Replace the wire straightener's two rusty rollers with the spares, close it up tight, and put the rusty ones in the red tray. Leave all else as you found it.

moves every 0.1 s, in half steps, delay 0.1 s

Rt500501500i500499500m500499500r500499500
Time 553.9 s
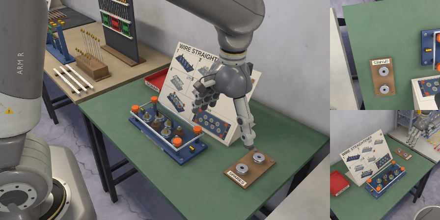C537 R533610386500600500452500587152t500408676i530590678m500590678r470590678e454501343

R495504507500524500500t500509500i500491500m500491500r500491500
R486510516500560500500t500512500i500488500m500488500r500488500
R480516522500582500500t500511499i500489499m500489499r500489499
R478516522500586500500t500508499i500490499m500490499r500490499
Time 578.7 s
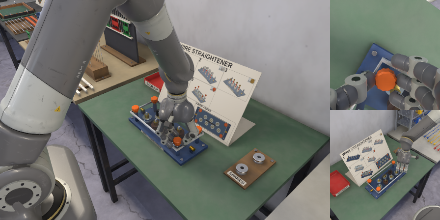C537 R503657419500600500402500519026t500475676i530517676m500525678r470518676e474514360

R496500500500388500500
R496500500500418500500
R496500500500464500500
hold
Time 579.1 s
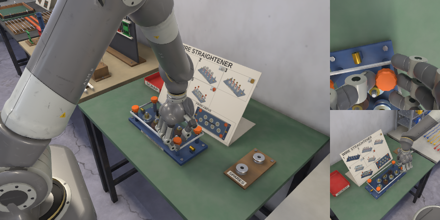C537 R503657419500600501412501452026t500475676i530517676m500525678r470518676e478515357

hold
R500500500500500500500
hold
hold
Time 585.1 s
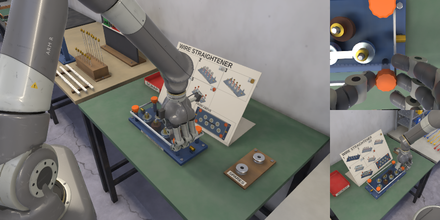C537 R502657419500600499572500431026t500476675i530517676m500526678r470519676e447514384

R500498498502384500500
R502498500500384500500
R502498500500382502500
R502498500500382502500
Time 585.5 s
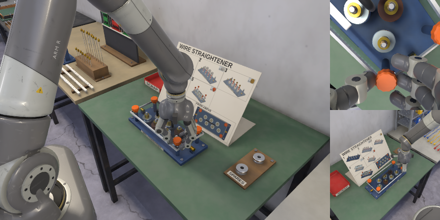C537 R502657419500600500599500513026t500476675i530517676m500526678r470519676e454513377

R502498502500384500500
R502498502500384500500
R500498502500382502500
R500498504500384502500
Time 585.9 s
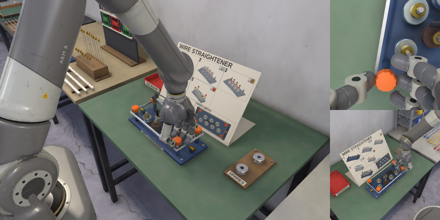C537 R503657419500600500551500586026t500476675i530517676m500526678r470519676e461512372

R500498504500384502500
R498498504500384500500
R498498504500384500500t500510497m500489497r500499500
R498498504500388502500
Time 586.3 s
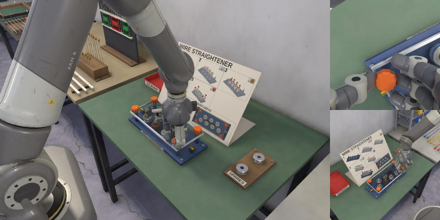C537 R503657419501600500465500594026t500475675i530517676m500525678r470519676e467512366

R498498502500388502500
R498498502500388500500m500490498
R496500502500388500500
R496500502500390500500
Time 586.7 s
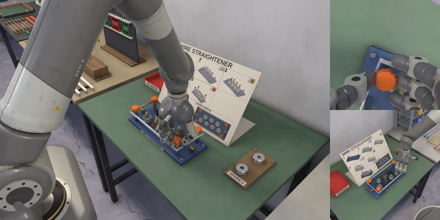C537 R503657419500600500406500535026t500475676i530517676m500525679r470518676e473514361

R496500500500390500500e522506482
R496500500500388500500
R496500500500404502500
R498496500500442502500
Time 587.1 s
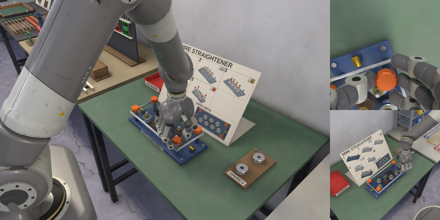C537 R503657419500600500410500456026t500476675i530517676m500526679r470518676e478515356

R498490500500474500500m500488496
R496484498500490500500
R498482498
R500486498
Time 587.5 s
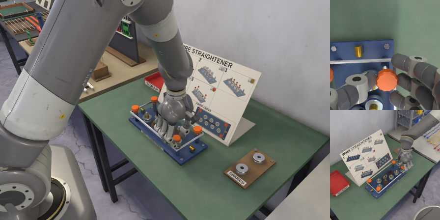C537 R502654419500600501417500445026t500477675i530517676m500526679r470518676e477514354

R500490500
hold
hold
hold
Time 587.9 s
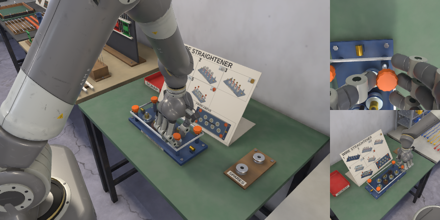C537 R502652419500600501416500445026t500476675i530517676m500526679r470518676e477513354

R510504479498540500500
R522508458498580500500
R527510445500600500500
R528510441500608500500
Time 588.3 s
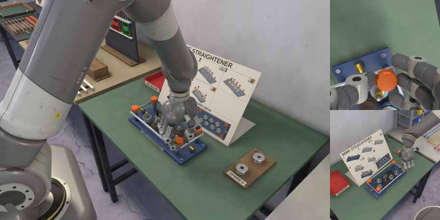C537 R506654411500600500400500492026t500477675i530517676m500526679r470518676e475512353

R528510439500610500500
R528510439500610500500
R528510439500610500500
R530510439498610500500i500499500m500486496
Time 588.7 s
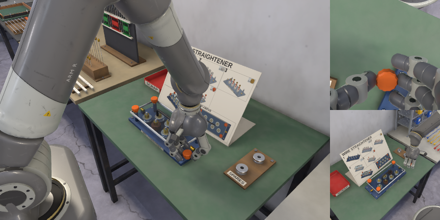C537 R513656398500600501428499570026t500477675i530517676m500526679r470518676e472510352

R530516439498610500500
R528520441498610498500
R525524445500612498500e500506518
R519526454500612500500
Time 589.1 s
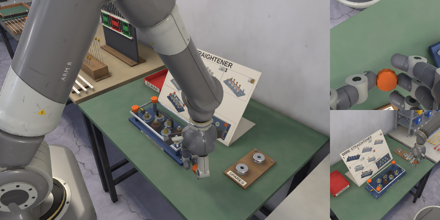C537 R519661385500600500506500600026t500477675i530516676m500526679r470518676e472510354

R516532464500610500500
R515538472500610500500
R508542483498604500500
R503542492498590498500
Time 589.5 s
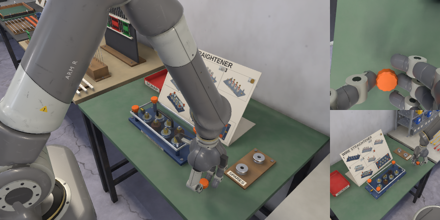C537 R522669379499600500578501562026t500477675i530516676m500526679r470518676e475515360

R500534498500554498500
R500522498
R500510498500502500500
hold
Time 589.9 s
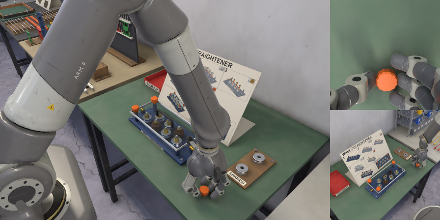C537 R522674378500600500591500541026t500477675i530516676m500526679r470518676e478518364

hold
R500500500
Rt500506498m500489496r500499500
Rt500502500m500496499r500499500
Rt500499500i500501500m500501500r500501500
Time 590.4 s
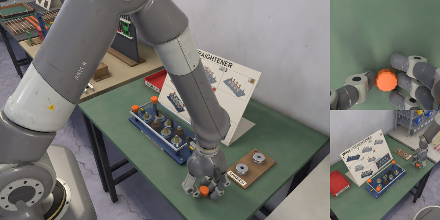C537 R522674378500600500591500541026t500476675i530516676m500526679r470518676e478518364

Rt500498500i500503500m500502500r500503500
Rt500497500i500504500m500503500r500505500
Rt500496500i500505500m500504500r500505500
Rt500489500i500514501m500509499r500512501
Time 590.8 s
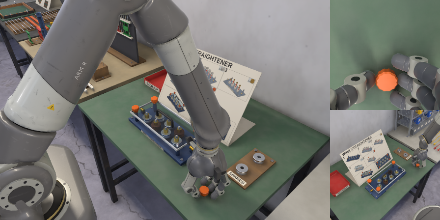C537 R522674378500600500591500542032t500474676i530519676m500529679r470521676e478518364

Ri500514501m500506499r500512501
Rm500503499r500510501
Ri500506501r500505501
R500498500502502500500r500503501
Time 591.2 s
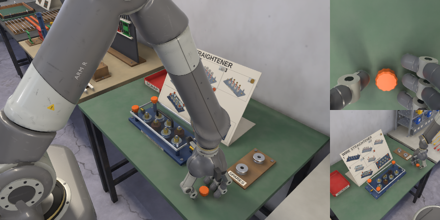C537 R522674378500600500591500542047t500464676i530532677m500535678r470532677e478518364

R500482500502512500500
R500464502500530500500
R499454512498562500500
R499456526498590500500
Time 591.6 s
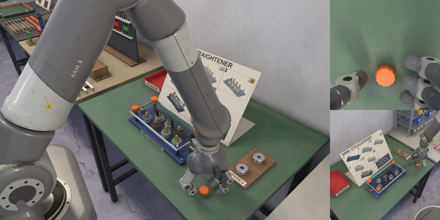C537 R522669379500600500597500525048t500463676i530534678m500535678r470534678e472515365

R500460542500602500500
R502462556500602500500
R501464568500598500500
R500468578500596500500
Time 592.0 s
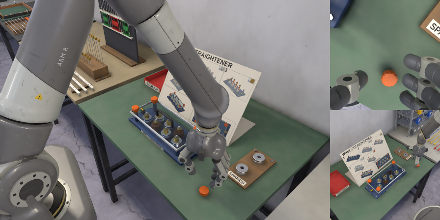C537 R522660389500600500587500451048t500463676i530534678m500535678r470534678e461514375

R500472580500598500500
R500476576498600500500
R499478572500600500500
R499478572500600500500e454532561
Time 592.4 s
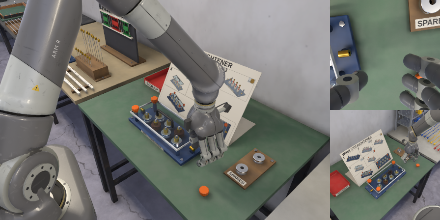C537 R522654406500600500529500404048t500463676i530534678m500535678r470534678e451518388

R502478576500600500500
R501478584500600500500
R500484578500602500500
R501494568500604500500
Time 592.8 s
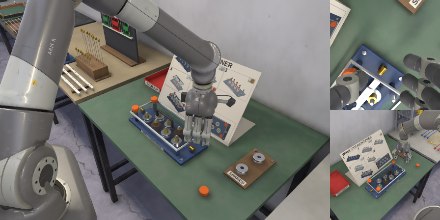C537 R522649424500600500454500411048t500463676i530534678m500535678r470534678e441528401

R501508554500606500500
R500520538500606500500
R500532520502584498500
R501540506502550498500
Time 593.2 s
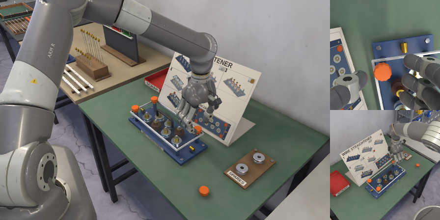C537 R522651435499600500404499471048t500463676i530534678m500535678r470534678e435541412

R502536500500524500500
R502524500
R500512500
hold
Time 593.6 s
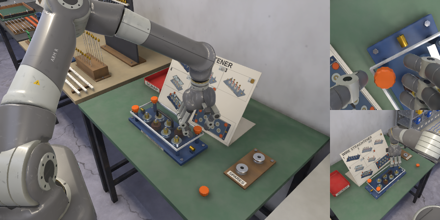C537 R522658435500600500401500487048t500463676i530534678m500535678r470534678e436546415

hold
hold
Rt500505500i500495500m500495500r500495500
Rt500512500i500488500m500488500r500488500
Ri500488500m500488500
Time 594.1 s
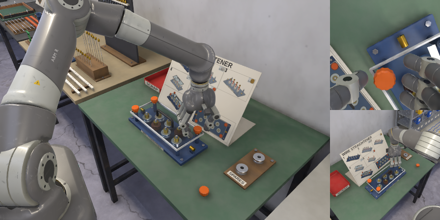C537 R522658435500600500401500487044t500465676i530532678m500533678r470532678e436545415

Rt500512500i500489500m500488500r500488500
Rt500502500i500498500m500499500r500499500
Rt500507497i500498498m500497498r500499499
Rt500512495i500497498m500494497r500498498
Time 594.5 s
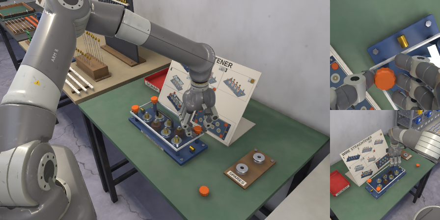C537 R522658435500600500401500487029t500473677i530521678m500525679r470522678e436545415

Rt500514494i500495498m500492497r500495498
R498500498500492500500t500515495i500494499m500490498r500494499
R498500498500458500500i500496499r500496499
R498498498500422500500
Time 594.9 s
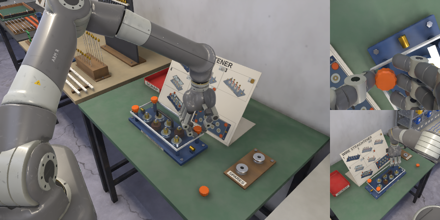C537 R522658435500600500402500480026t500475675i530516676m500525678r470517676e437544414

R498500498500398500500m500489497
R498500498500386500500t500513496
R498500496500382500500
R498500496502382500500
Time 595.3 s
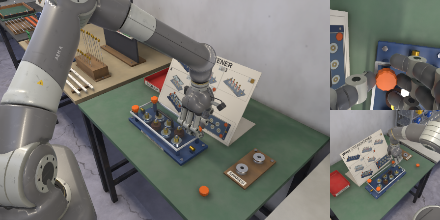C537 R522658435500600500444500417026t500476675i530515676m500525678r470516676e444536407

R500500498502382500500
R500500498500380500500
R500500498500380500500t500513495i500498500m500487496r500498500
R502500498500382500500
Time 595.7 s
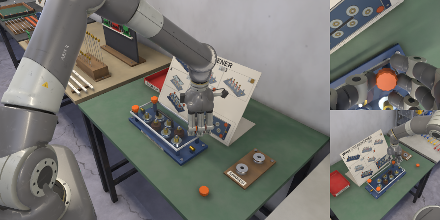C537 R522658435500600500531500405026t500476675i530515676m500526678r470516676e452529399

R502500498500384500500
R502500498502384500500
R502500500502384502500
R504500500500382502500
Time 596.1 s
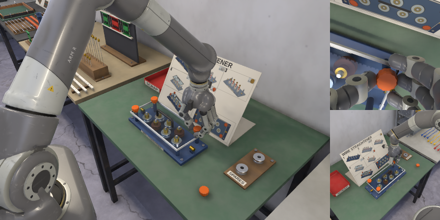C537 R521658435500600500594500465026t500477675i530513676m500526678r470514676e460525392

R504500502500382500500
R502500502502384500500
R502500504502384502500
R502500504500384502500
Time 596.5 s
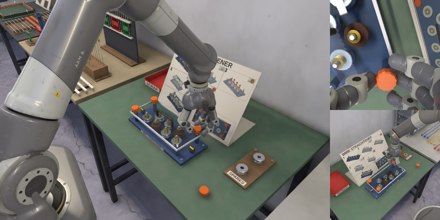C537 R522658434500600500586500551026t500477675i530513676m500526678r470514675e467524384

R500500504500382500500
R500500504500382500500
R499500506500386502500e526502479
R499500506500388502500
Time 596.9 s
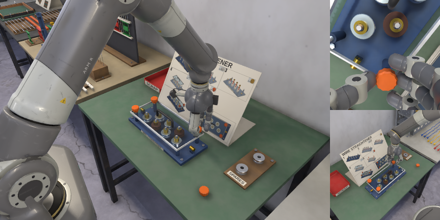C537 R522658434500600500513500599026t500476675i530513676m500526678r470514675e474523379

R496500504500388500500
R496500504500388500500
R496500504500388500500
R494500503500388500500
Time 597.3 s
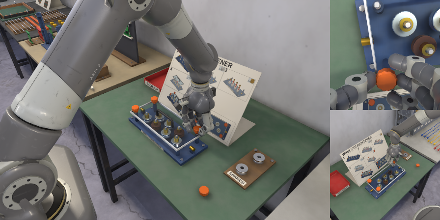C537 R523658434500600500434500575026t500476675i530513676m500526678r470514675e480524373

R494500503500388500500
R494500503498390502500
R494500501498392502500
R494500501500392500500
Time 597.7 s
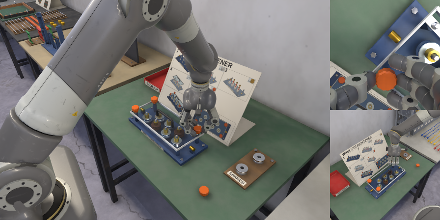C537 R523658435500600500400500499026t500476675i530513676m500526678r470514675e486526368

R494500499500416500500
R496500498500462500500
hold
R496500498
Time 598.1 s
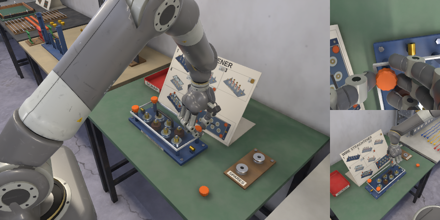C537 R522658435500600500412500452026t500476675i530513676m500526678r470514675e488527365

hold
R500500500500500500500
hold
hold
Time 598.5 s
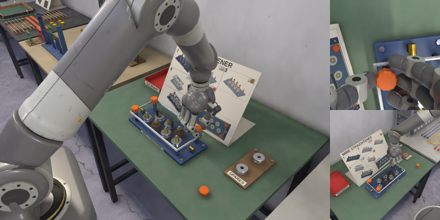C537 R523658435500600500412500452026t500476675i530513676m500526678r470514675e489528365

hold
R498500498500508500500t500508498m500491498
R496500498500518500500t500501500m500498500
R496500498500542500500t500499500i500501500m500501500r500501500
R496500498500568500500t500498500i500503500m500503500r500503500
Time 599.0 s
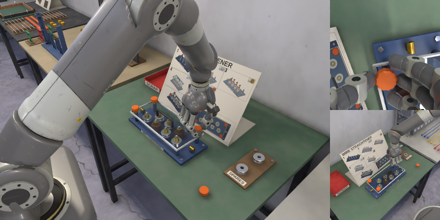C537 R522658435500600500405500467028t500474676i530513676m500526678r470514675e487527366

R498502498500588500500t500497499i500505500m500504500r500505500
R498502498500602500500t500495500i500510501m500507500r500510501
R498500498500608500500t500493500i500513502m500503500r500511502
R500498500500610500500t500493500i500511502m500501500r500510502
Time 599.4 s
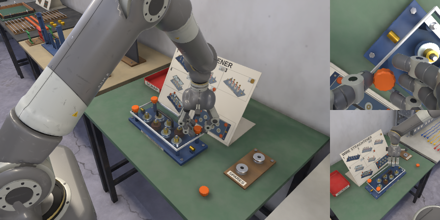C537 R522658435500600500408500539039t500469676i530522676m500532678r470523676e482525370

R500500500500612500500t500497500i500508502r500507502
R500500500500612500500i500504501m500499500r500504501
R500500500500612500500t500501500
R500498500500610500500i500501500
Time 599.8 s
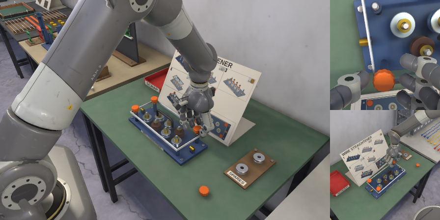C537 R522658435500600500470500595042t500466676i530530678m500531678r470529678e477524376

R502498498500610500500t500501500r500501500
R500500500500612500500
R500500500500612500500
R500500500500614500500
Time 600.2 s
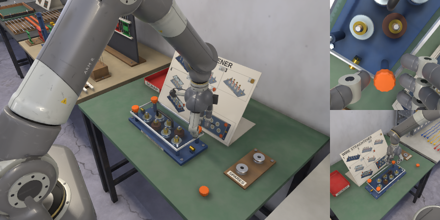C537 R522658435500600500553500585041t500467676i530530678m500531678r470530678e471523382

R500500500500616500500e465504532
R500500500500616500500
R500500500500616500500
R500500498500618500500
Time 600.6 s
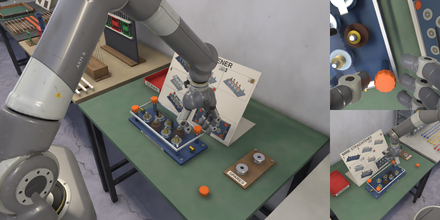C537 R522658435500600500599500512041t500467676i530530678m500531678r470530678e463525388

R500500500500616500500
R500500500500616500500
R500500500500616500500
R500500498500616498500
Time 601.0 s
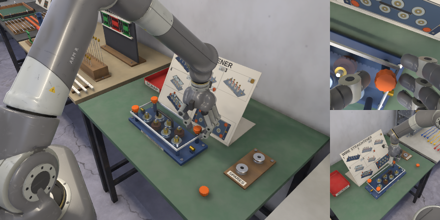C537 R522658435499600500571501429041t500467676i530530678m500531678r470530678e457527395

R500500500500616498500
R500500500500616500500
R500500500500616500500
R500500500500616500500
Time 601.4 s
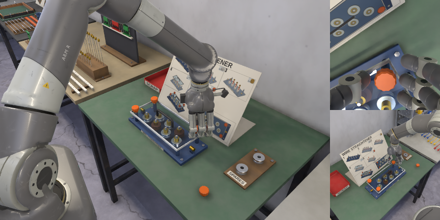C537 R522658435500600501489501401041t500467676i530530678m500531678r470530678e449531402

R498500500500616500500
R500500500500616500500
R500502500498616500500
R500502500498616500500
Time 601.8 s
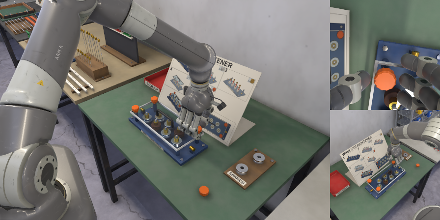C537 R522658435500600500415500447041t500467676i530530678m500531678r470530678e440539410

R500500500500594500500
R502500500500548500500
R502500498
hold
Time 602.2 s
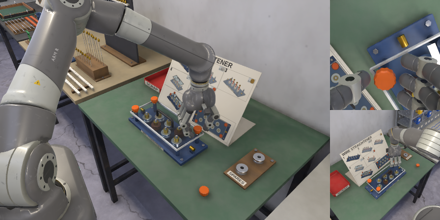C537 R522658435500600500401500488041t500467676i530530678m500531678r470530678e437544414

hold
Rt500507500i500492500m500492500r500492500
Rt500512500i500488500m500488500r500488500
hold
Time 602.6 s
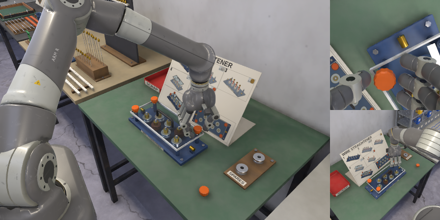C537 R522658435500600500401500487030t500471676i530525678m500525679r470525678e437544414

Rt500503499i500499499m500499499r500499499
Rt500505498i500501499m500497498r500501499
Rt500509496i500500499m500494497r500500499
R500500500500482500500i500498499r500498499
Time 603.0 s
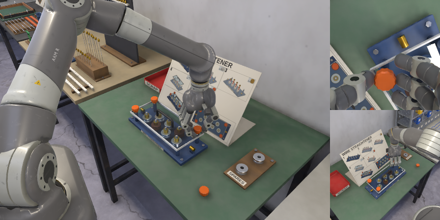C537 R522658435500600500401500487028t500474676i530522677m500525678r470522677e437544414

R498498500500446500500t500511496i500495499m500492498r500496499
R498498498502414500500i500496499
R498498498502394500500t500510497m500491498
R498498498500384500500
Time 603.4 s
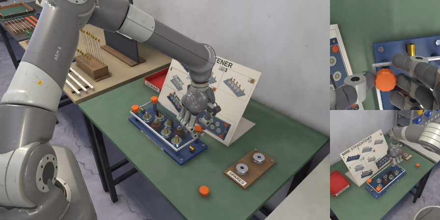C537 R522658435500600500424500435027t500475675i530517676m500525678r470518676e442537409

R498498498500382500500r500499500
R500498498500382500500
R500498498500380500500t500511497r500499500
R500498498500382500500
